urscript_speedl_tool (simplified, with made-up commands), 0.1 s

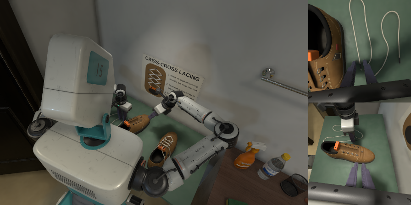R 56 768 689, -41 88 24, 66 10 74, 14. L -140 897 762, 0 100 -1, -86 1 51, 26. Base. Camera 924, 6 68 73, 100 -9 0

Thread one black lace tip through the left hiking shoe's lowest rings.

right: speedl(in_tool([0.000, 0.000, 0.000, 0.00, 0.00, 0.00]), a=5)
right: rq_move(228)
left: speedl(in_tool([0.000, 0.000, 0.000, 0.00, 0.00, 0.00]), a=5)
left: rq_move(204)
set_base([0.000, 0.000, 0.00])
